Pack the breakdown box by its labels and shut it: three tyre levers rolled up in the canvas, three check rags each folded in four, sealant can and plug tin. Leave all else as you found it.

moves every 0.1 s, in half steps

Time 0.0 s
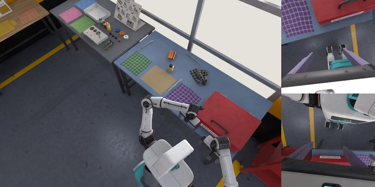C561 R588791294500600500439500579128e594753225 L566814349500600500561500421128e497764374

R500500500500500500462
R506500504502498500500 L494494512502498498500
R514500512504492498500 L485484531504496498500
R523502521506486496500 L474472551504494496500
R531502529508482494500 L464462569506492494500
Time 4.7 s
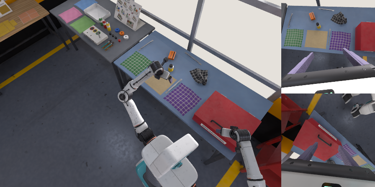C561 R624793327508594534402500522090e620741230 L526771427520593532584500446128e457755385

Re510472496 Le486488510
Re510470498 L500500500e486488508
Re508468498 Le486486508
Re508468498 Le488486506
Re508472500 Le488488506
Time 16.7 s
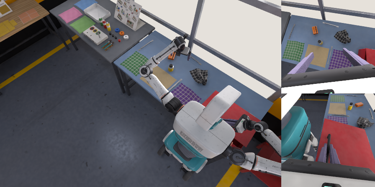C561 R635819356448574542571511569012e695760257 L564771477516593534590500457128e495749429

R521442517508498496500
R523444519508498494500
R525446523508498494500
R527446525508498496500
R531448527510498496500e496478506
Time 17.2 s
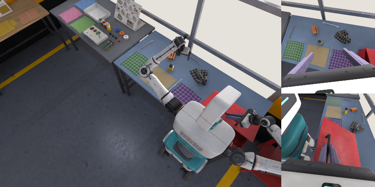C561 R641806361451575545572505569012e695756258 L564770477516593534590500457128e495749429

R531450529510498494500e498480508
R535452531510498494500e500486512
R535456533508498496500
R537456535508498494500
R539460537510498494500
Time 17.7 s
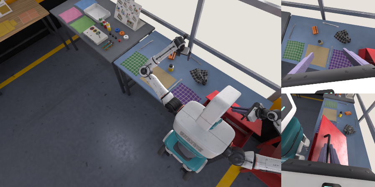C561 R649793369456575549572497569012e695751262 L563770477516593534590500457128e495749429

R541464539510498494500
R541466539508498494500
R543470541
R543472541
R543476541e503490534
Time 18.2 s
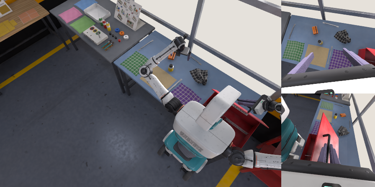C561 R659784379458574552572493569012e696747270 L563770477516593534590500457128e495749429

R545480543e501488534
R545482543e501490536
R545484543e503494538
R545488543e503496542
R546490545e501498542
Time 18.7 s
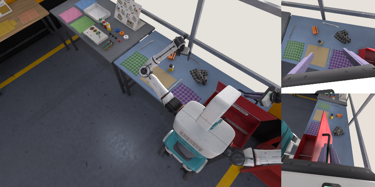C561 R669779389458574552572493569012e696744280 L564770477516593534590500457128e495749429

R546494545e499498544
R546496545e500502546
R546498545
R543500543
R539502539
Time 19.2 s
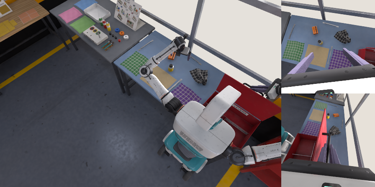C561 R681777400458574552572493569012e695744293 L564770477516593534590500457128e495749429

R535504535502498500500
R529504529502498502500
R521504521500496502500
R510504512
hold
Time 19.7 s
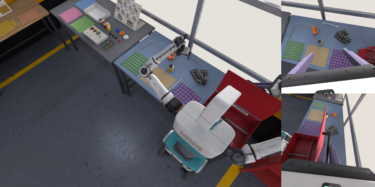C561 R688777407457574551572494569012e694745303 L564770477516593534590500457128e495749429

hold
R504504508
R510504514500496502500
R513506518
R513506518500496504500
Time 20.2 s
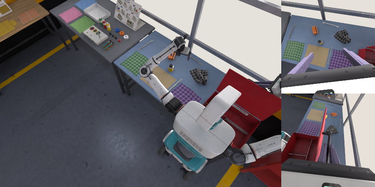C561 R690778409457574551572495569012e694746306 L564770477516593534590500457128e495749429

R513506518498496504500
R511506516
R504504510
R498502504
hold
hold
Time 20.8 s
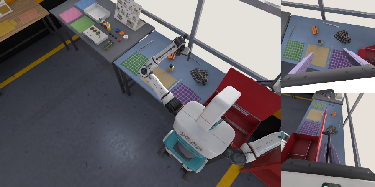C561 R693778412456574550572497569012e692747312 L564770476516593534590500457128e495749429

R500502508500494502500
R504504514498494504500
R505504516
R504504514
R498502510502494502500
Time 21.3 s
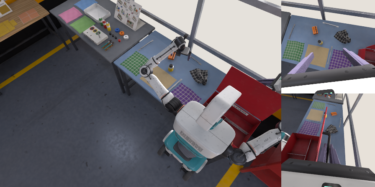C561 R695779414454575548572499570012e690748319 L564770477516593534590500457128e495749429

hold
R492500504
hold
R494500504
R496502510
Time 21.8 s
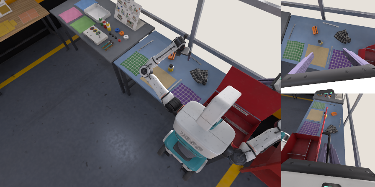C561 R696779414454575548571499570012e689748320 L564770476516593534590500457128e495749429

R498504514
R501504516502494504500
R501504516
R496502512502496502500
hold
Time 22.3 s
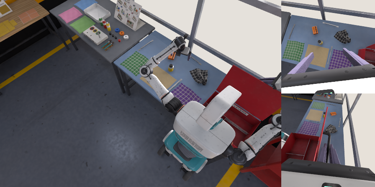C561 R698780417453574548572501570012e685750328 L564770476516593534590500457128e495749429

hold
hold
R488498504502494502510
R488498504502494502509
hold
hold
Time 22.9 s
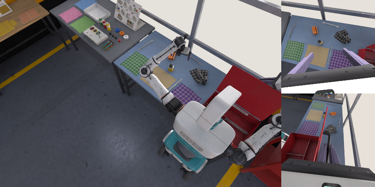C561 R698780417453574548572501570012e685750328 L564770476516593534590500457128e495749429

hold
hold
R500500498
hold
hold
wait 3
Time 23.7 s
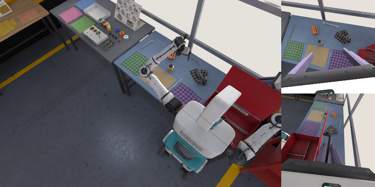C561 R697780417451574547570501571021e684751329 L564770477516593534590500457128e495749429

hold
hold
R508486492
R515472483
R513466482
R506480490
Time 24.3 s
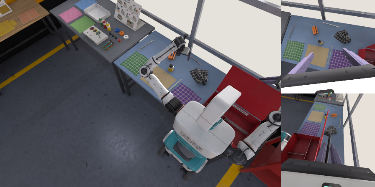C561 R699775414451573548570500571021e682749332 L564770477516593534590500457128e495749429

hold
hold
R496502488500494494540
R489502476498488488540
R485500462497482484540
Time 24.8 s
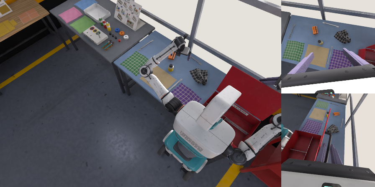C561 R698775412453576545567498574021e684747327 L564771477516593534590500457128e495749429

R480502455497476480540
R480504451497474478540
R480502451497474478540e512472450
R480502453497474478540
R478502455497474478540
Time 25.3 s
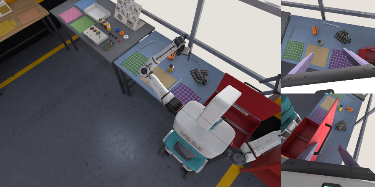C561 R693776399460586532546488588092e689741313 L564770477516593534590500457128e495749429

R480502453497474478523
R484502450495474478500
R494502442493474476500
R500502434493470476500
R504500428491468476500 L508496494
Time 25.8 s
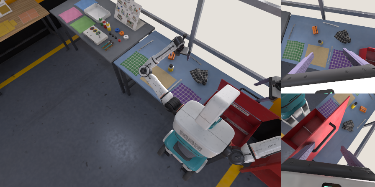C561 R684776388475594525521480596113e690736301 L563771477516593533590500457128e494749429

R504500430489468476500 L508496494
R498498434489466476500e491478476
R488490436487466476500 L498496494
R486494440489470476500
R492494434487472476500
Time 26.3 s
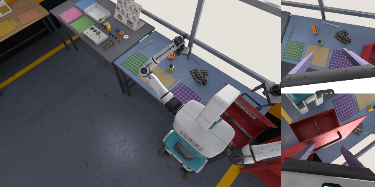C561 R680778377491598519492480598112e690732291 L563771478516593533590500457128e495749429

R496492430485472474500
R494488430485472474500 L502494492
R486494446489472474500
R483500459491474476500
R481500461493474478500e487486476
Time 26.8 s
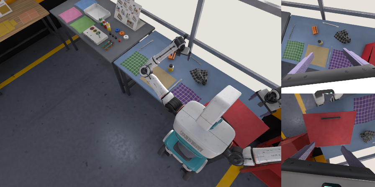C561 R677776362508599513467491594115e688730283 L564771477516593534590500457128e495749429

R483502459495474478500
R483514465497474480500
R483530475499472484500
R486550488502468490500
R486564496502468494500
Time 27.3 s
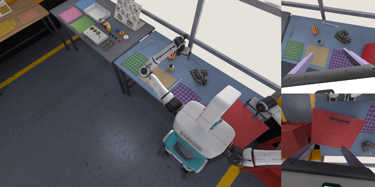C561 R673783355522596516442499581115e688731276 L564770477516593534590500457128e495749429

R486566498502470496500
R486560500502474498500e514524486
R488548500502478498500
R492536500502484498500
R496518500502492500500
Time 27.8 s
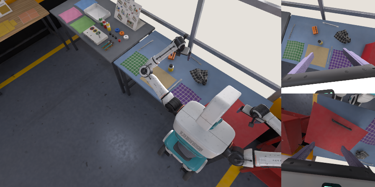C561 R669798355520595523424500565115e692738273 L564770477516593534590500457128e495749429

hold
R500500500
hold
R500500500500500500494
R498504498500506504500
R494508498498514510500
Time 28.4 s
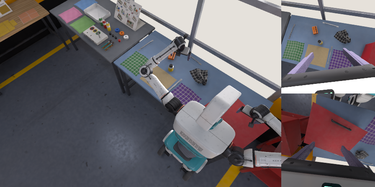C561 R669799354519596523426498568112e692739273 L564770476516593534590500457128e495749429

R490512496499522516500
R486514496499528518494
R486516496499530520500
R486516496497528520494
R488516496497528520500
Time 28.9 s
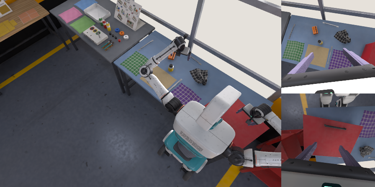C561 R665803353506598517448488584097e693740274 L564770477516593534590500457128e495749429

R486516496499530520494e502506494
R486514496499530520500e502506490
R486514496499528520494e504510490
R488514498499528520500
R486516498499528520494
